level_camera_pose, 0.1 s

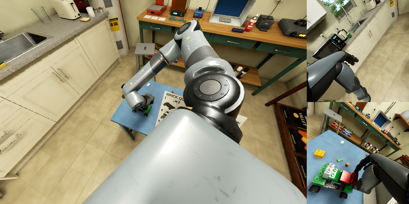R -45 613 368, -1 100 1, 58 0 81, 14, tips 17 24 123, 25 65 125, 6 45 63, -14 43 56. L -602 308 -146, -1 100 1, 72 1 -69, 96, tips 17 13 122, 29 -106 123, 6 -107 125, -18 -107 121. Base. Head -46 58. Camera 721, 0 85 53, 100 0 0
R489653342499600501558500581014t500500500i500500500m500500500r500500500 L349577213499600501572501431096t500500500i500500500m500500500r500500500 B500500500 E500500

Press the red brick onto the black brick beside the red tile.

R489654342499600501558500581000t505524493i498478491
